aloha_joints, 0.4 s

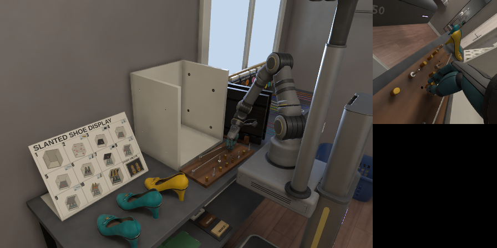R joints 39 28 13 126 36 49 -145, 334 -40 58, 1 -1 -100, 1 100 -1, 4, tips 13 31 105, 20 47 106, 5 48 105. Torso joints 574. Base. Camera -232 986 773, 58 -68 -45, -76 -65 2
[0.686, 0.493, 0.224, 2.202, 0.622, 0.863, -2.537, 0.05, 0.013, 0.031, 0.105, 0.020, 0.047, 0.106, 0.005, 0.048, 0.105, 0.574, 0.000, 0.000, 0.000]

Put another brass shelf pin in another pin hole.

[0.506, 0.334, 0.220, 2.114, 0.545, 0.735, -2.169, 0.01, 0.013, 0.038, 0.102, 0.020, 0.043, 0.104, 0.005, 0.044, 0.104, 0.574, 0.000, 0.000, 0.000]
